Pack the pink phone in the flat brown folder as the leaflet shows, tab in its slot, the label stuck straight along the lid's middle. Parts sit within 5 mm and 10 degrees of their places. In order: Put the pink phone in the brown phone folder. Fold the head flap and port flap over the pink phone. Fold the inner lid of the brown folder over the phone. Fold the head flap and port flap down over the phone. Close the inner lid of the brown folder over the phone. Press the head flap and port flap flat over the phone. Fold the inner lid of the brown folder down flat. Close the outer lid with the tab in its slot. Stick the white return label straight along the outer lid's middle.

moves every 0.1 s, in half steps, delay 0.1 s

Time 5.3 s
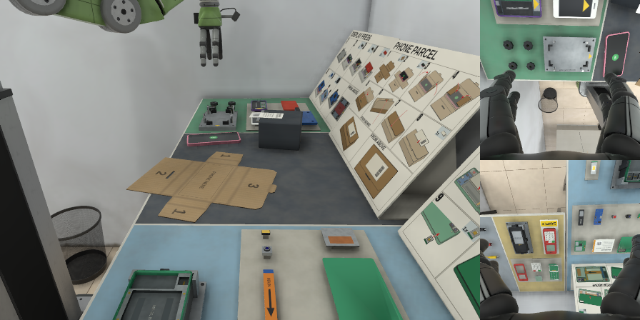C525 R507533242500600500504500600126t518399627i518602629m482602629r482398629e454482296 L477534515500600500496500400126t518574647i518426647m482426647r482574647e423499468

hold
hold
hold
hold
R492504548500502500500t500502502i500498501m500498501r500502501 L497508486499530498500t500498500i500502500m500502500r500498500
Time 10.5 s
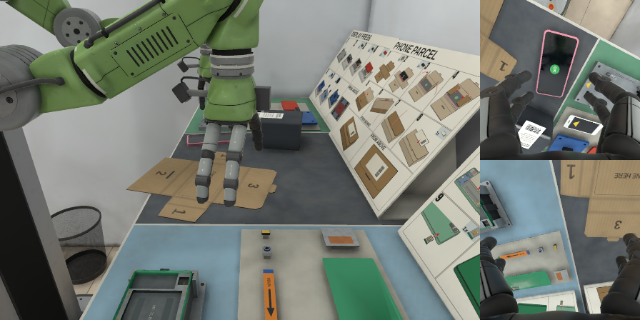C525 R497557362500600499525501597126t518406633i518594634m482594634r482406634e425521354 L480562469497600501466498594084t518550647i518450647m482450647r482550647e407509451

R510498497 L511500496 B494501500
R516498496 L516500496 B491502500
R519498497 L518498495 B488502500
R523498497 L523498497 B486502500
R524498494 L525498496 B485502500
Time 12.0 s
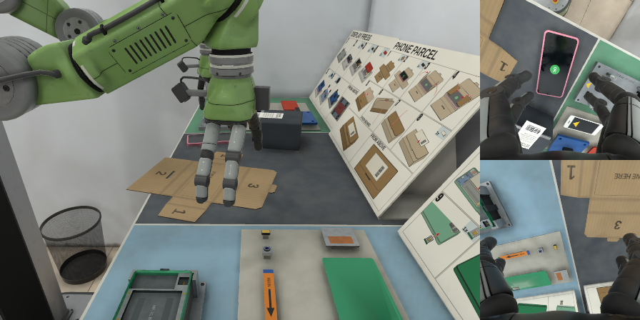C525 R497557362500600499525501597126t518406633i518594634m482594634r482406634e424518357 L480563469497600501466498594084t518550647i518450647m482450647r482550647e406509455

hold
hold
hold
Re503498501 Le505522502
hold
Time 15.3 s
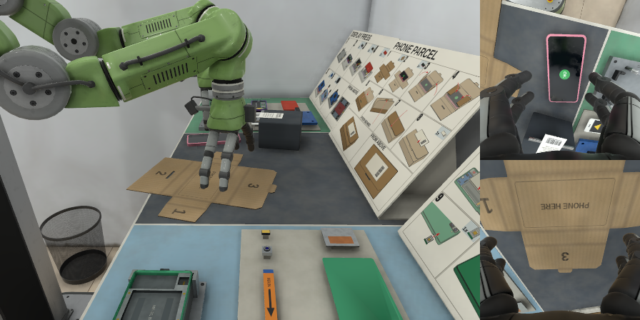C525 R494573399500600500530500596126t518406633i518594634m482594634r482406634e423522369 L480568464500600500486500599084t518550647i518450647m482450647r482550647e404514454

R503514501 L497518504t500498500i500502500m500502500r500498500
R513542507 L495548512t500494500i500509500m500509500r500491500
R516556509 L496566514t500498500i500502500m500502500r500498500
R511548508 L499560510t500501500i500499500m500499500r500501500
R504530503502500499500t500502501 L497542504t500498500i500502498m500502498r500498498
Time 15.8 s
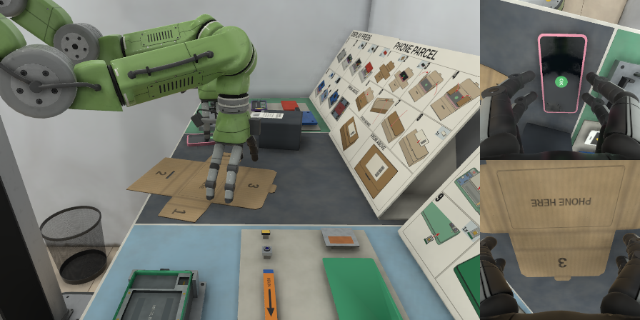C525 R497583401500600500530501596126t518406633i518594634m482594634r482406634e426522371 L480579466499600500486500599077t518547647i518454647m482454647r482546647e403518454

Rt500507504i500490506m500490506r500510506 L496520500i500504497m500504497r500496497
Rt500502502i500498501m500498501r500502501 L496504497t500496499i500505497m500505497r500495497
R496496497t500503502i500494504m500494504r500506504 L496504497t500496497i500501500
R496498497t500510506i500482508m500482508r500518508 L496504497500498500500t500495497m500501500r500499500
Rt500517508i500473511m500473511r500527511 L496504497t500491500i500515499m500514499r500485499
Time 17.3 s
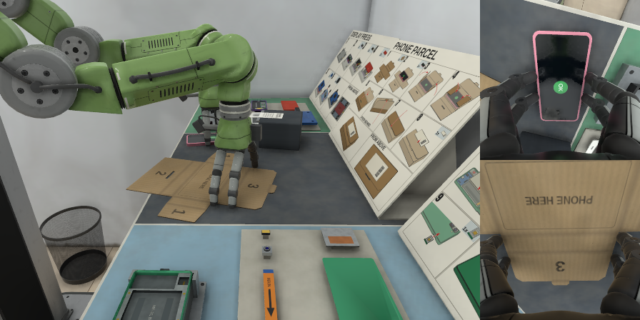C525 R497584401500600500526500597126t519411637i518588637m482588637r482411637e426522371 L479580466499600500486499599068t518543646i518459644m482459644r482543644e403518454

R503500501500476500500t500499500i500503499r500498499 L502426470499518498500
R503498501500476500500 L498432455500528500500t500492499i500513498r500484498
R503498501500476500500r500500501 L499454453501534502500
R503498501500480500500i500499501m500499500r500501501 L501476452500538500500
R503500501500488500500i500498501 L502488453498540501500
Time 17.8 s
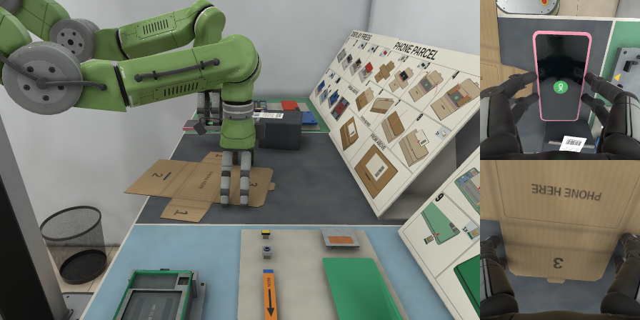C525 R498584402499600500507500600126t519410637i518592636m482591636r482409636e427521371 L480568458500600501506499600068t518543646i518459644m482459644r482543644e403514453

R502484499502494499500t500496496i500503497m500504497r500497497 L500494454498542501500
R501458497t500490491i500511492m500511493r500489492 L501494456500542500500
R494442481t500489490i500513491m500512492r500487491 L500496454500542500500
R479444452t500493494i500509495r500491495 L500496454500542500500
R466454425498500501500i500503498 L500498454500542500500
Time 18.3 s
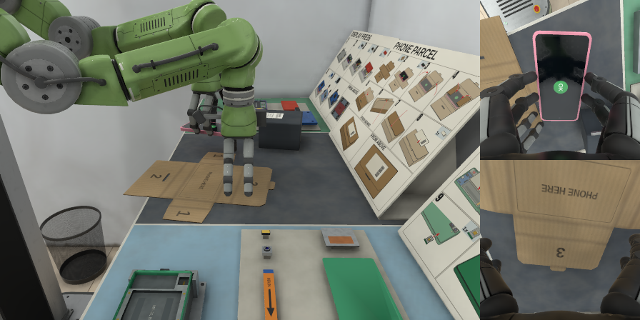C525 R497574398500600501503499600126t519400628i518603628m482599630r482398629e426521369 L480567445499600500546500589068t518543646i518459644m482459644r482543644e404512451

R457460409m500503498e481510478 L501498456499542498500e505488493
R454466402 L499498457499542498500
R452470399503500501500r500501500 L498498455500542500500
R451478397504500500500 L500498454500542500500
R454484395507500501500 L501496456500542500500
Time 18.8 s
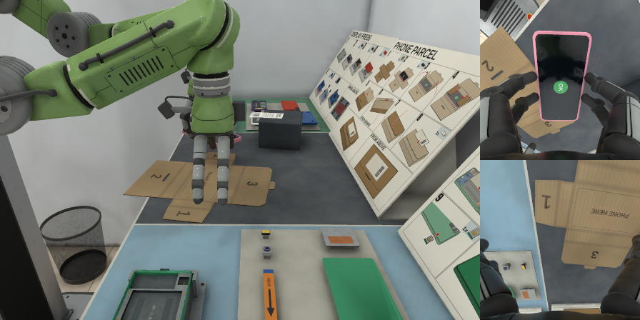C525 R486566374501600503503497600126t519399627i518602629m482603628r482398629e413525359 L481567434500600501575500566068t518543646i518459644m482459644r482543644e405510449

R455494392508500502500 L501498456498542501500
R454500391511500503500 L502498453497542499500
R463502415510500501500 L501502452499542498500
R478500455 L499502448500542500500
R492500489 L501504443500542500500
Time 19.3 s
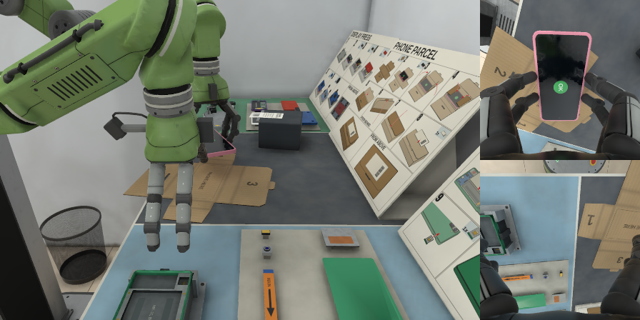C525 R477565353501599511503489599126t519399627i518602629m482603628r482398629e404526352 L481567423500600501593500537068t518543646i518459644m482459644r482543644e407510447

L502506437498542501500
L503512430497542499500
L503516418499540498500
L500514429499530498500
L500504462499516498500
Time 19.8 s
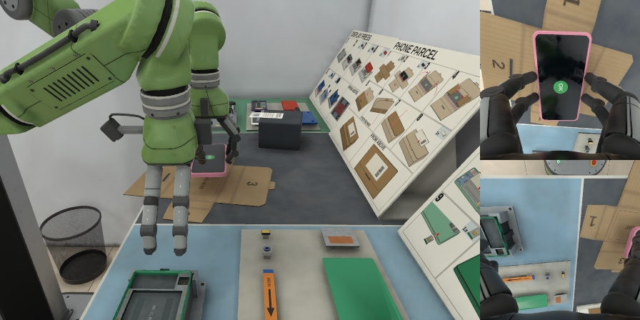C525 R477565352500599511503489599126t519399627i518602629m482603628r482398629e403526352 L482571403500600501600500499068t518543646i518459644m482459644r482543644e414509439

hold
L496498502
hold
hold
hold
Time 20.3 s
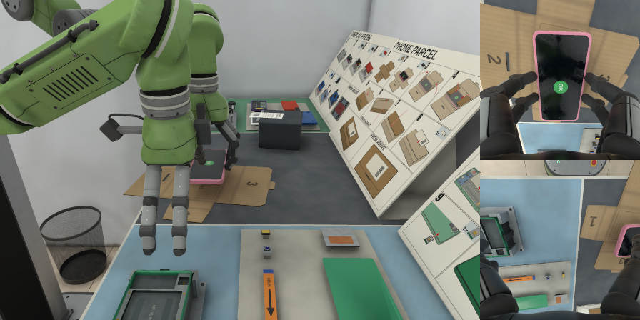C525 R477565352500599511503489599126t519399627i518602629m482603628r482398629e403526352 L482571402500600500600500497068t518543646i518459644m482459644r482543644e414509439

L499498503
hold
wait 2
R496498502 L496498500 B501500500
R492500502 L491498500 B503500500
R486500503 L485498501 B506500500
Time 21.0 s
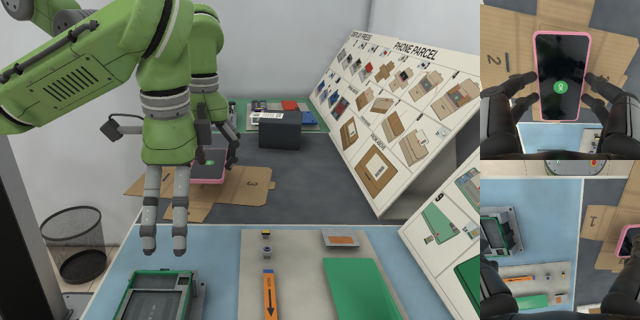C525 R477565352500599511503489599126t519399627i518602629m482603628r482398629e403526352 L482571402500600500600500497068t518543646i518459644m482459644r482543644e414510439

R479500503 L480498504 B510499500
R474498503 L475498504 B512499500
R472500504 L474498503 B514499500
R471500505 L470500503501500502500 B515499500
R469498506 L470498503 B515499500
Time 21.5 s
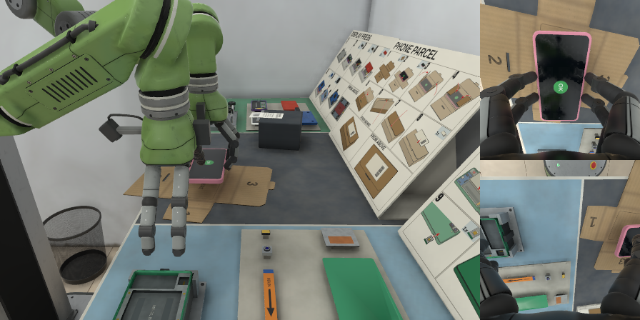C525 R477565352501599511503489599126t519399627i518602629m482603628r482398629e403527352 L482571402500600500600500497068t518543646i518459644m482459644r482543644e415510441

R472498504 L472498504 B513499500
R476500502 L477498503 B511499500
R480498502 L479498503 B508499500
R488498502 L487496500 B505500500
hold
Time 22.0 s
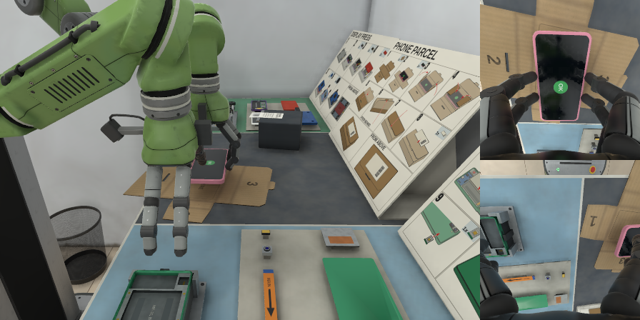C525 R477565352501599511503489599126t519399627i518602629m482603628r482398629e404527352 L482571402500600500600500497068t518543646i518459644m482459644r482543644e416511442

hold
hold
hold
hold
Li500512499m500513499r500485498
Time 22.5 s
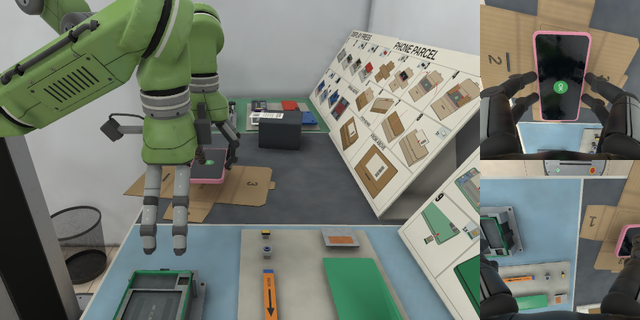C525 R477565353500599511503489599126t519399627i518602629m482603628r482398629e404527352 L482571402500600500600500497068t518543646i518459644m482459644r482543644e416511442

Rt500502502i500497502m500497502r500502502
Rt500510509i500489508m500489508r500510508
Rt500519515i500480514m500479514r500520514
Rt500524516i500476515m500476515r500525515
Rt500518511i500481511m500481511r500520511
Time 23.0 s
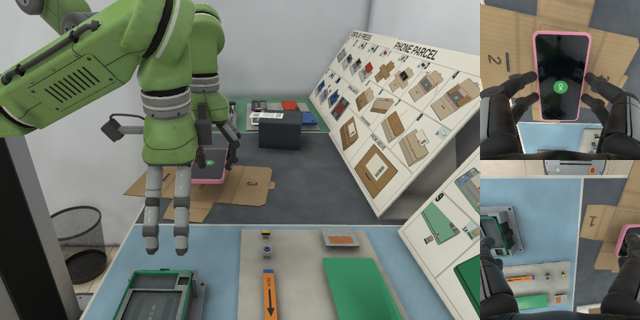C525 R477565352500599511503489599126t519408635i518593635m482593635r482406635e404527352 L482571402500600501600500497068t518543646i518459644m482459644r482543644e416511442

hold
hold
hold
Rt500502501i500497501m500497501r500503501 L490514507500512500500
Rt500507500i500492500m500491500r500508500 L484530513500522500500
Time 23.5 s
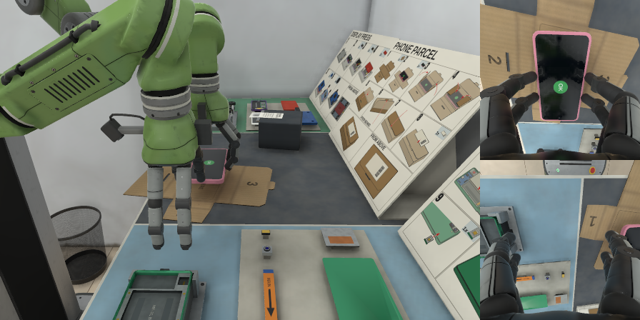C525 R477565352500599511503489599126t519426646i518575646m482575646r482426646e404527352 L482571402500600501600500497068t518543646i518459644m482459644r482543644e416511442

Rt500511500i500487500m500487500r500513500 L481538515500522500500
Rt500510500i500489500m500488500r500511500 L488532511499516498500
Rt500508500i500489500m500488500r500511500 L492524507500510500500
Rt500506500i500488500m500488500r500512500 L497520504t500494500i500510500m500510499r500488499
Rt500505500i500488500m500488500r500512500 L498512501t500498500i500503500m500504500r500496500
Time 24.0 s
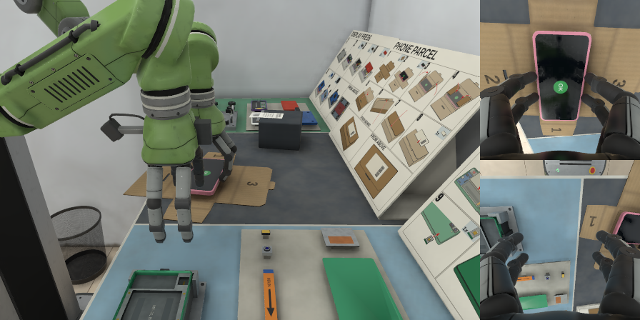C525 R477565353500599511503489599103t519440647i518559647m482558647r482442647e404527352 L479579405499600501598501482068t518543646i518459645m482459644r482543644e413514444

Rt500506500i500489500m500488500r500511500 Lt500501501i500500501m500500501r500500501
Rt500507499i500488495m500488494r500512495 Lt500502500i500499501m500499502r500501502
Rt500508500i500488492m500488490r500512491 Lt500502500i500498502m500498502r500502502
Rt500509500i500488487m500488485r500512486 Lt500502500i500498501m500498501r500502501
Rt500509497i500488488m500489489r500511488 Lt500504500i500496501m500497501r500504501
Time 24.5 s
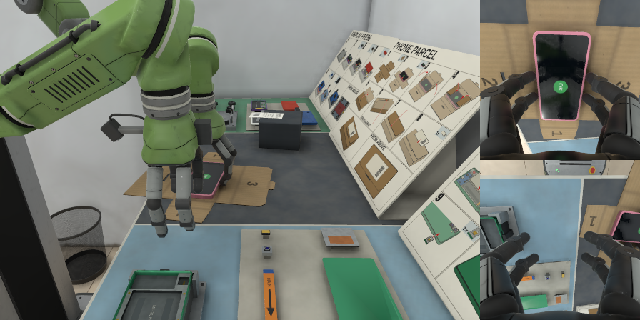C525 R477565352500599511503489599076t519449647i518541643m482539642r482460643e404527352 L479581405500600501598501482072t518545647i518457646m482456646r482545646e413514444

Rt500510493i500489491m500489493r500511492 Lt500503500i500497500m500497500r500505500
Rt500509490i500490496m500490498r500511497 Lr500505500
Rt500511487i500491499m500489499r500510499 Lr500505500
Rt500511490i500493500m500495500r500505500
Rt500509494i500495500m500495500r500505500
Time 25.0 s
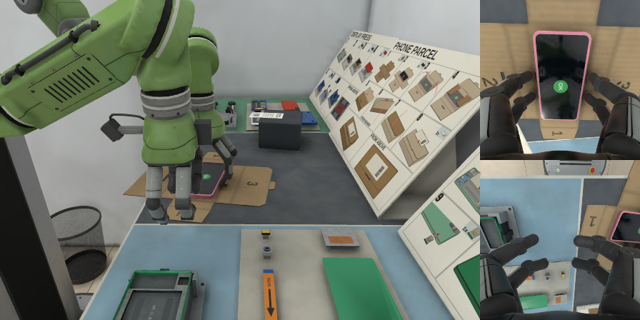C525 R477565352500599511503489599040t519467634i518523631m482522631r482478631e404527352 L479580405500600501598501482079t518549647i518453647m482453647r482548646e413514444

Rt500507498i500495500m500496500r500505500
Rt500505500m500497500r500504500
Rt500507500
Rt500506500
Rt500505500
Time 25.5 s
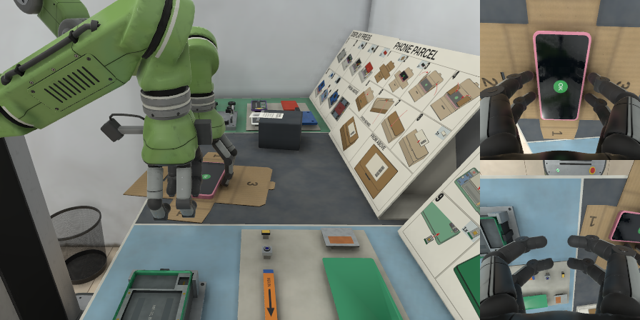C525 R477565352500599511503489599023t519478631i518518631m482518631r482482631e404527352 L479580405500600501598500482079t518549647i518453647m482453647r482549646e413514444

R496500502t500501499i500497499m500497499r500503499 L498498501t500497500i500503500m500503500r500498500
R496508509502502499500t500501500i500499500m500499500r500501500 L497482504500502500500t500491494i500508493m500508493r500492495
R494516519502504499500t500502499i500497499m500497499r500503499 L500464509500510500500t500488489i500512488m500512488r500488491
R493520524503506501500t500502500i500501500m500501500r500499500 L504456528499532498500t500489487i500513485m500513485r500487487
R491520525503508501500 L506460549499554498500t500489489i500511489m500511489r500488488
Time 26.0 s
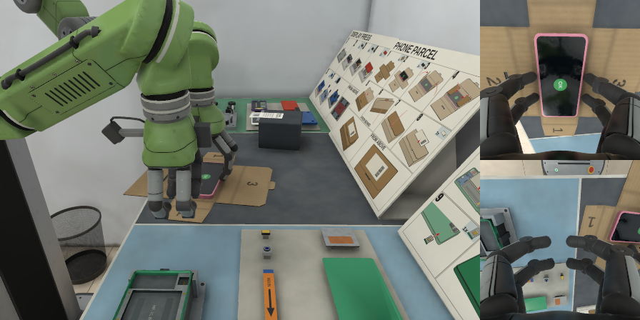C525 R477567354501599511504489599018t519482630i518516630m482516630r482484630e403528352 L480577406500600500598500479062t518540641i518461641m482461641r482541642e413513444

R491520525504508498500 L507474560499568498500t500492494i500510495m500510495r500489493
R491520525504506498500 L510486561498572496500i500510498m500510498r500489496
R493520524502506499500 L509504559495574496500t500497499i500511500m500511500r500490499
R495520523502506499500 L508514557494574494500t500496500i500505500m500505500r500494500
R492520523504506500500 L508522557493574492500t500494500i500505500m500505500r500495500
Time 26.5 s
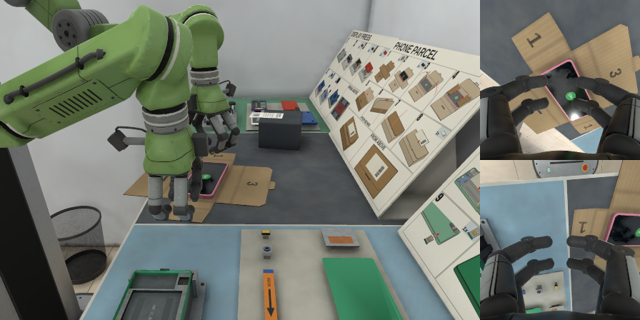C525 R475573361502599513511487599018t518483630i518517630m482517630r482483630e399531352 L482572421502600496567496425033t518528631i518479631m482479631r482523631e408509449

R492520523504506500500 L508522557492574493500t500492500r500495500
R492520523502506499500 L506522558491574496500t500495500
R493520524502506499500 L508522557489572497500t500496500
R491522525504506500500 L510522556489572497500t500501500
R492520523504506500500 L508522553490568499500t500498498i500505498m500505498r500495498e528492505
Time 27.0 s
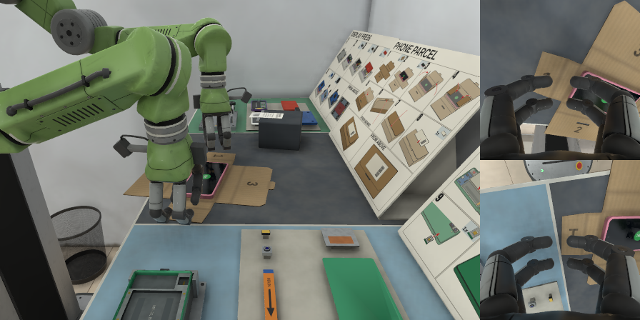C525 R474578367502599515515484598018t519483630i518517630m482517630r482483630e397532352 L485578434501599487514487402021t518520631i518482630m482482630r482517631e408509450

R493512513502504499500 L505514534495546498500t500498500i500501500m500501500r500501500e523490504
L500504513t500497499i500503499m500503499r500497499
Lt500498501i500498501m500498501r500502501
hold
hold
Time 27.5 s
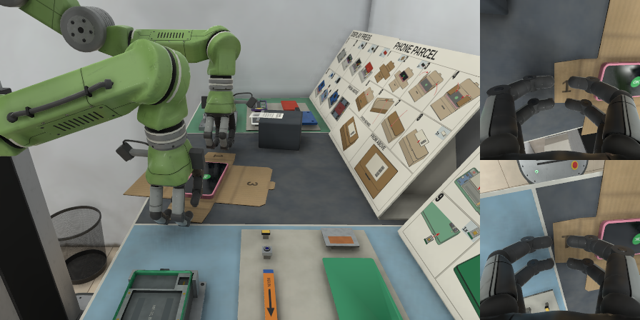C525 R473581370503599517518483597018t519483630i518517630m482517630r482483630e395532352 L486581441497598483482482403017t518517630i518484630m482485630r482515630e411508451

hold
hold
L499498498
L499498498
hold
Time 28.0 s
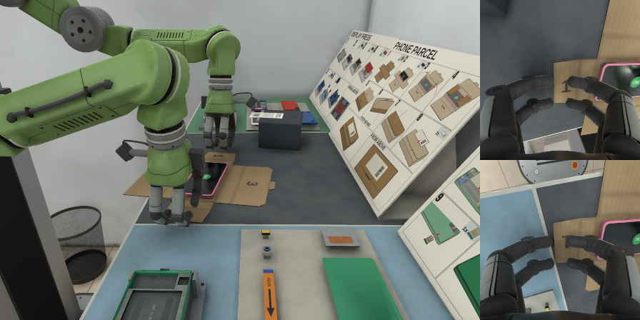C525 R473581370503599517518483597018t518483630i518517630m482517630r482483630e395532352 L486581440497598483482483403018t518517631i518483630m482483630r482517631e412508451

hold
R500500500
R502500499 L497500499 B500502498
R504498498500498500500 L496500497500498500500 B499505495
R505498497500496500500 L496498497500496500500 B499508491
R505498497500494500500 L495498498500496500500 B498510489
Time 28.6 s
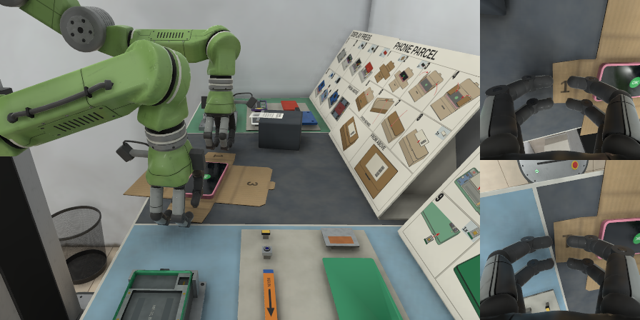C525 R473581369503598517518483597018t518483630i518517630m482517630r482483630e396532353 L486581440497598483482483403018t518517631i518483630m482483630r482517631e412508452

R507498496500494500500 L495500498500494500500 B498512487
R508500493500494500500 L494500497500494500500 B498514485
R510500493499494498500 L494500497500494500500 B498515484
R511498492499494498500 L494500497500494500500 B497516483
R512498493500494500500 L493500495500492500500 B497516482
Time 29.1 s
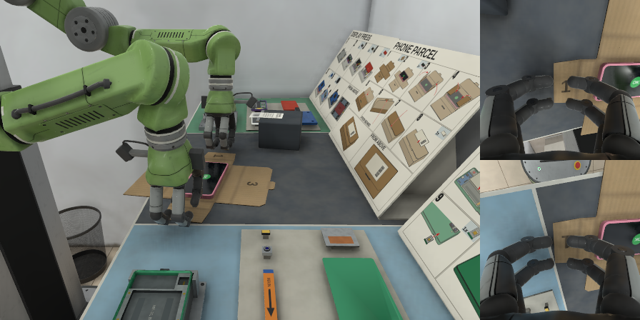C525 R473581370503598517518483597018t519483630i518517630m482517630r482483630e395532359 L486581441497599483482483403018t518517631i518483630m482483630r482517631e412508456

R511498492500492500500 L493498495500492500500 B498516482
R510498493500492500500 L493498495500492500500 B498515483
R510500493500494500500 L494498494500494500500 B498514485
R510500493500496500500 L494500494500494500500 B498513486
R508498493500496500500 B498511488
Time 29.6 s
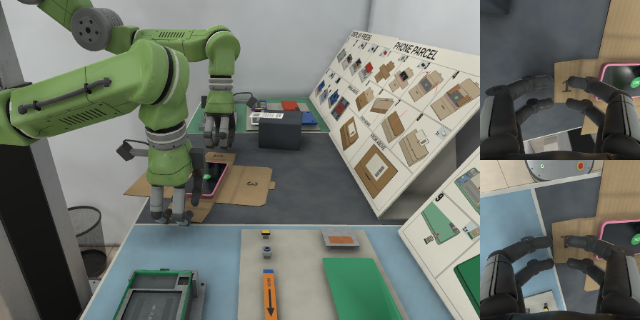C525 R473581370503598517518482597018t519483630i518517630m482517630r482483630e395532365 L486581441497599483482483403018t518517631i518483630m482483630r482517631e412508462

R504498495500496500500 L495500498500496500500 B498509490
R503500496 L495498498 B499506493
R501500497499498498500 B500504496
L498498496
hold
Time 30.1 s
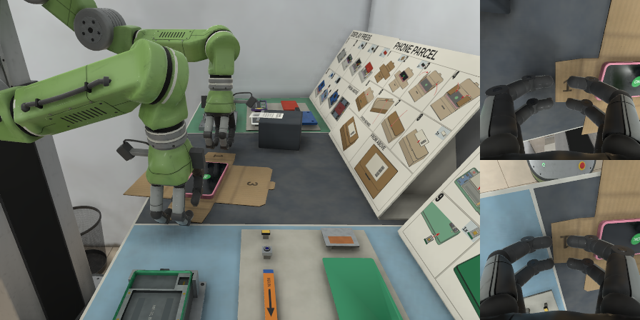C525 R473581370503598517518483597018t518483630i518517630m482517630r482483630e396532369 L486581441497599483482483403018t518517631i518483630m482483630r482517631e413509466

hold
R497498499
hold
hold
hold
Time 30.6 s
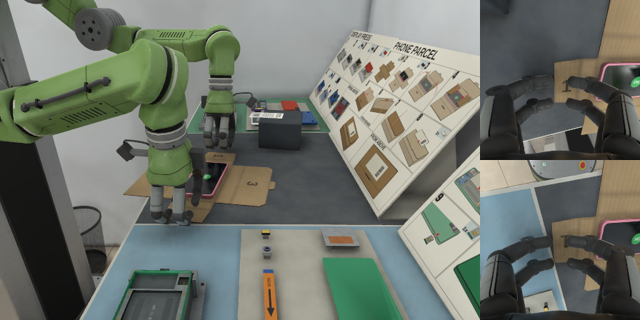C525 R473581370503598517518483597018t519483630i518517630m482517630r482483630e396532369 L486581441497599483482483403018t518517631i518483630m482483630r482517631e413509466

R497512499 L499514498
R497524499 L498526496
R496524502 L497524495
R498514505 L498512496
R498504508 L496504493
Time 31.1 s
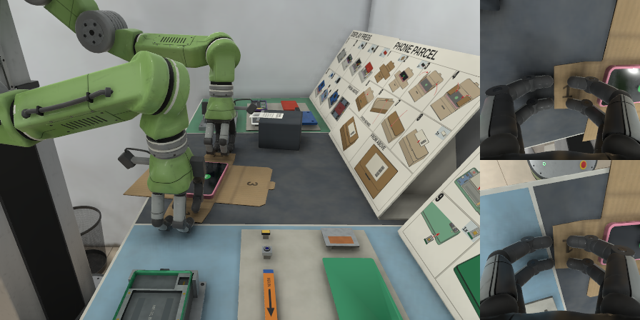C525 R473585370503599517518483597018t518483630i518517630m482517630r482483630e395532369 L486585440497599483482483403017t518517631i518483630m482483630r482517631e414510465

R500502512 L494502489
R500502513 L495502487
R500500513t500500501r500500501 L495500487
R500498512 L496498489
R500494509t500503500r500503500 L497494490
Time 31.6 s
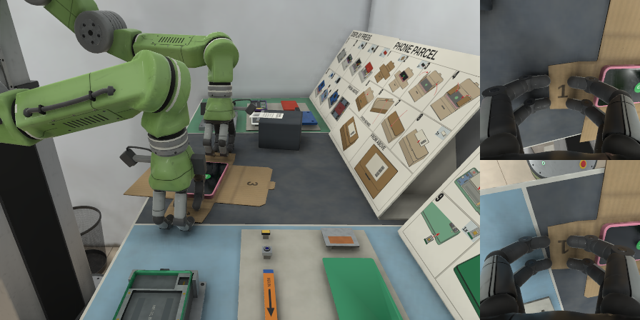C525 R473584372504599516518483597021t519479631i518517630m482517630r482479631e395532369 L486584438497599484482484403022t518517631i518479631m482479631r482517631e414510465

R500490509t500504498i500498499m500498499r500504498 L496490493i500506499m500506499
R499484510t500507497i500495498m500495498r500508496 L496484493i500507498m500507498
R500480512t500508495i500493497m500494497r500510494 L495482491i500509497m500509497
R498480513t500509496m500494498r500511495 L494482489i500510497m500510497
R499482514m500497499 L493482488i500511496m500511496
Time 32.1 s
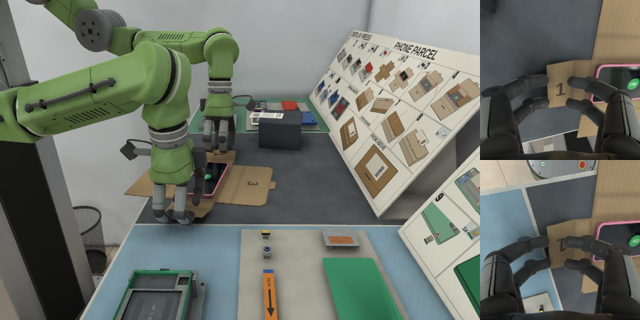C525 R474581373503599516518483597017t519479631i518512628m482512628r482479631e395532369 L486581438497599484482484403024t518517631i518477633m482477633r482517631e413509465

R500486516t500505499i500501501m500500501r500506498 L494484485i500512495m500512495
R500490516 L494488485i500512495m500512495
R500492512t500501501m500502501r500502500 L495490487i500511496m500511496
R497494499503500501500t500500502i500502501m500503501r500500501 L496494497496500502500
R495494487506502499500t500500501i500503501r500501501 L498496513494500501500i500503500m500503500
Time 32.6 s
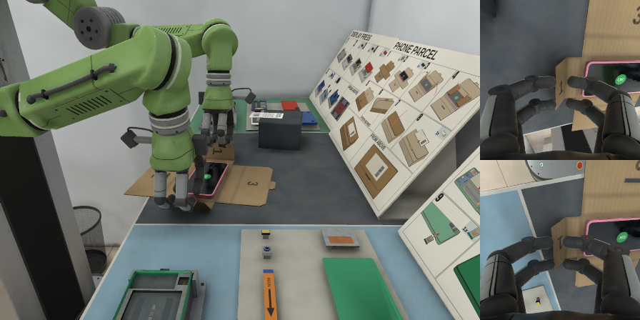C525 R474577375503599517518483597012t519484629i518512629m482512629r482484629e397531369 L485577436497599483482483403012t518517631i518488627m482488627r482517631e413508465

R493506479512502498500t500501501i500501501m500501501 L502508524488500502500i500500502m500500502
R492520477517500498500t500499501i500504502m500504502r500499502 L502520524483500502500i500495503m500495503
R494532485519500497500i500504501r500498501 L500532516481500503500i500493503m500493503
R497534495516500496500e494502497 L499534507483500502500e505522502
R501524506510500497500e496502500 L498524492489500501500e503524501
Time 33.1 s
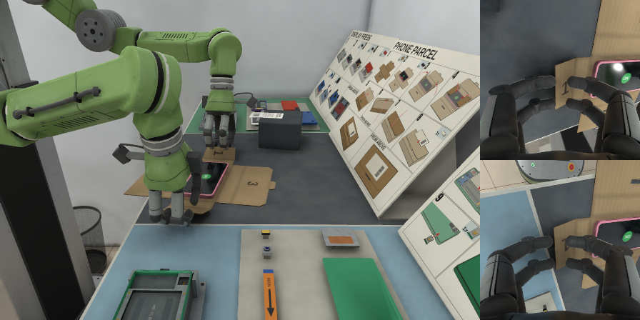C525 R473581371505596529518471594017t519483631i518516630m482516631r482483630e395532368 L486581440494596471483471406015t518517631i518485630m482485630r482517631e413509466

R502510517e498500501 L495510482496500500500e497518499
R502496524e499500503 L493496479i500499500
R500492525t500504500i500497500m500497500r500503500e501500502 L493492479t500496500i500503500m500503500r500497500
R501488518t500506500i500495500m500495500r500505500e501500502 L495488482502500499500t500494500i500505500m500505500r500495500
R500486513497500499500t500506500m500495500e503500501 L497486486i500505500m500505500r500495500
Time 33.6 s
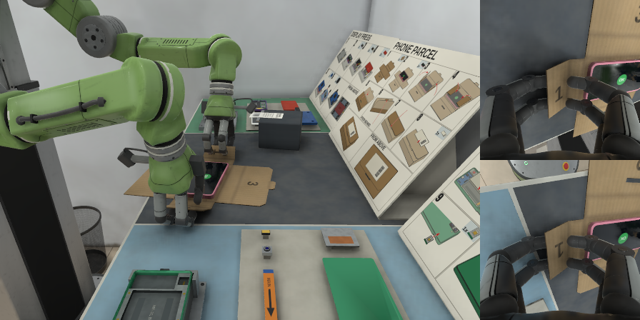C525 R474583375506595531517468593016t519485631i518516630m482516631r482484630e395532369 L485583435494595468483468407015t518515631i518484631m482484631r482516631e413513466

R501486511t500499500i500495500m500495500r500505500 L496486489504500498500t500496500i500505500m500505500r500495500
R500486509498500501500i500495500m500495500r500505500 L495486491t500497500i500505500m500505500r500495500
R499488507498500501500i500495500m500495499r500502500 L496488493503500501500t500497500i500500499m500500499r500495500
R499490507i500495500m500495500r500499500 L499490494t500496500i500499500m500499500r500495500
R498492505498500501500i500495500m500495500 L500492496502500499500t500496500r500495500
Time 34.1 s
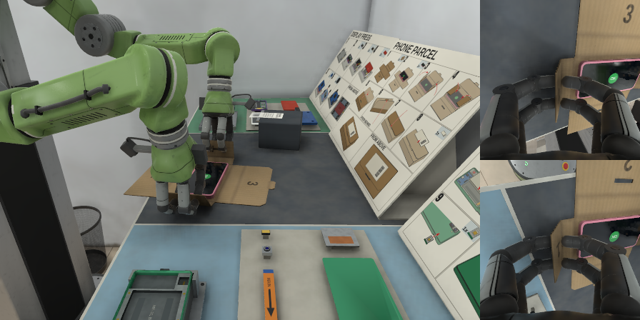C525 R474580378506595529518470594008t519485631i518509631m482508631r482488631e395532369 L485580433494595471483470406004t518509631i518489631m482489631r482508631e412512466

R499494503498500501500t500502499i500499499m500499499r500503498 L498494496t500498500i500501500m500501500r500499500
R499498503496500500500t500505498i500496497m500496497r500508496 L496498497504500498500t500500499i500505498m500505498r500498498
R499502503491500500500t500507497i500494495m500493495r500512494 L497500499508500498500t500499497i500508496m500508496r500495496
R499506503485500501500t500506496i500493495m500493495r500511494 L496506497515500499500t500496496i500511494m500511494r500492494
R499510503480500504500t500504497 L498512496521500497500
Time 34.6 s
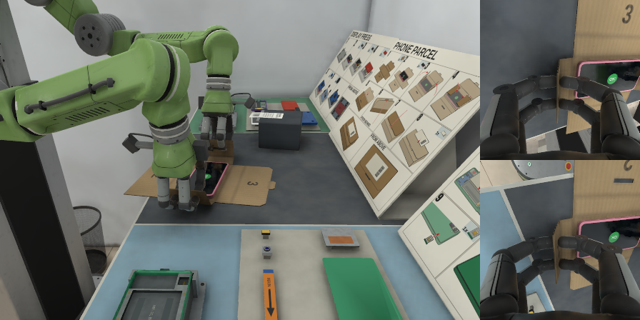C525 R474579378505597525518475595000t519489629i518505629m482505629r482490630e396532369 L485579432496597475482475405000t518506629i518491630m482491630r482505630e412512466

R499514503475500504500t500503498r500509495 L498514496525500496500r500492495
R499516503475500504500m500493496 L499514498524500494500i500507496
R498512501481500503500 L499512498518502495500m500507496
R498506501488500502500 L498508496512502498500t500497498
R499494503498500501500 L498494496503500501500
